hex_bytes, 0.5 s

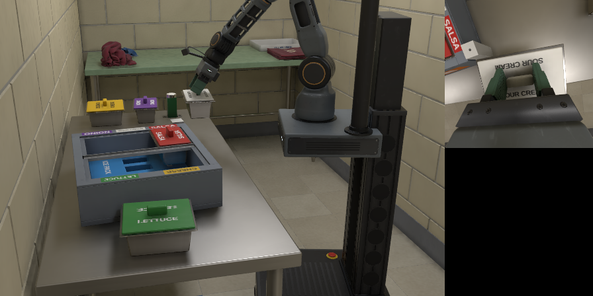R -101 432 1827, -54 84 -8, -15 -1 99, 48. Base. Camera 639, 0 34 94, 100 1 0

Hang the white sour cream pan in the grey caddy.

BE044A7518517FD7A5988800800800
